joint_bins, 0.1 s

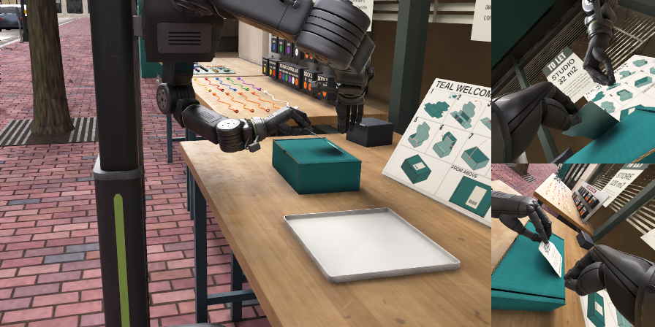R joints 68 54 -95 117 71 -29 -5, 430 -77 962, 6 16 -99, 36 92 17, 0, tips 12 33 104, 18 40 105, 4 41 105, -10 42 102, -23 44 92. L joints -8 18 -63 104 75 67 -79, 369 12 942, 91 2 -42, -42 -1 -91, 0, tips 13 -35 104, 18 -43 106, 4 -43 105, -11 -40 101, -23 -40 91. Torso joints 825. Base. Camera -23 -1236 1236, 17 94 -29, 98 -18 1

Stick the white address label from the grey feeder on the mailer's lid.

125 117 128 120 124 128 130 0 128 128 128 128 128 128 128 128 128 128 128 128 128 128 128 124 128 131 132 138 124 121 0 128 128 128 128 128 128 128 128 128 128 128 128 128 128 128 128 128 128 128
